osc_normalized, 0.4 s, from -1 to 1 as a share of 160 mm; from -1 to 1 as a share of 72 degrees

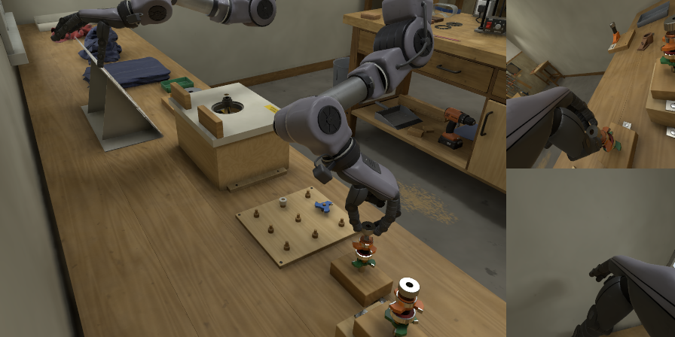R 680 -174 1189, 58 -12 -80, 66 -50 56, 96, tips 15 -12 123, 26 105 124, 5 106 125, -16 106 122, -40 102 103. L 350 528 987, 0 0 -100, 81 -59 0, 18, tips 15 -28 124, 22 -61 126, 5 -61 125, -12 -42 56, -28 -40 51. Base. Camera 795 921 1463, -40 -75 -53, -87 49 -3

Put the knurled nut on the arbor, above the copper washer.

[0.000, 0.000, 0.000, 0.000, 0.000, 0.000, -1.00, 0.000, 0.000, 0.000, 0.000, 0.000, 0.000, 0.000, 0.000, 0.000, 0.000, 0.000, 0.000, 0.000, 0.000, 0.000, 0.004, 0.002, -0.045, 0.004, -0.006, 0.001, 0.93, 0.000, 0.000, 0.000, 0.000, 0.000, 0.000, 0.000, 0.000, 0.000, 0.000, 0.000, 0.000, 0.000, 0.000, 0.000, 0.000, 0.000, 0.000]
